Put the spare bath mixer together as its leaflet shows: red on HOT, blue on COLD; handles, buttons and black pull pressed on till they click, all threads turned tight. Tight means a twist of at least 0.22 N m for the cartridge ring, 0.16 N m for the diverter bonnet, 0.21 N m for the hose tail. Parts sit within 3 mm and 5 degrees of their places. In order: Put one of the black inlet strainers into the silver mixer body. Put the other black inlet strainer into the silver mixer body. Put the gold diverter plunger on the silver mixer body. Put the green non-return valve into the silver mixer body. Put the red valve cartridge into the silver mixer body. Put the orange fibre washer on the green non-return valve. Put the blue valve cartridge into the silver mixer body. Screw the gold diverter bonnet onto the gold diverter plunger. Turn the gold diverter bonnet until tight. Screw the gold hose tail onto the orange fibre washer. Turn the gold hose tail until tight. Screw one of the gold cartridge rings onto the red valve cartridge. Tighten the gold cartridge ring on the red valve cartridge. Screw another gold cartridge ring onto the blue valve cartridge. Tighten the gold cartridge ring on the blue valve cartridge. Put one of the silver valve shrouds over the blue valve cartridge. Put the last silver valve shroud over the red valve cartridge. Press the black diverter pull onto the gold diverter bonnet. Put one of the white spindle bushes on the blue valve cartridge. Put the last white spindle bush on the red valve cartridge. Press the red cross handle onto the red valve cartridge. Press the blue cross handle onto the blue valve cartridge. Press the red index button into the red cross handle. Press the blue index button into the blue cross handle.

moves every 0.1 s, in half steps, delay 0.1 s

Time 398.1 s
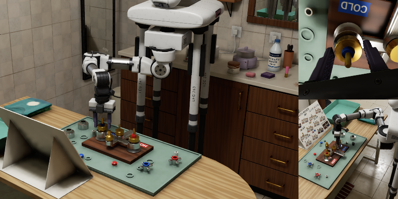C522 R451716697500600501599501490052e430663784

hold
hold
R500500500500500500480
hold
hold
hold
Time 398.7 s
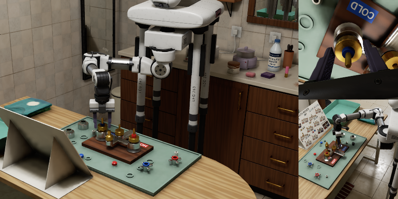C522 R451716697500600501600500509045e430663784

R500500500500508500500
R500500500500546500500
R500500500500588500500
R500500500500606500500
R500500500500610500500e500498498
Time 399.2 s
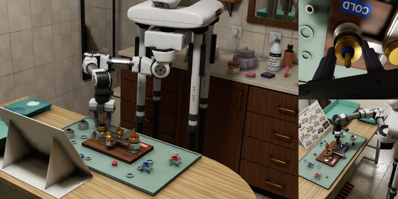C522 R451716697500600501594501466044e430662784

R500500500500610500500
R500500500500610500500
R500500500500612500500
R500500500500612500500
R500500500500610500500e500498500
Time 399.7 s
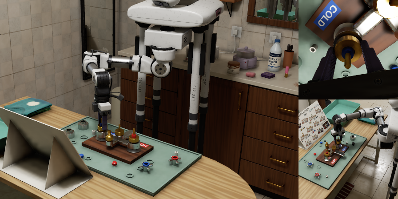C522 R451716697499600501520501402044e430660785

R500500500500610500500
R500500500500610500500
R500500500500610500500
R500500500500612500500e500496500
R500500500500612500500
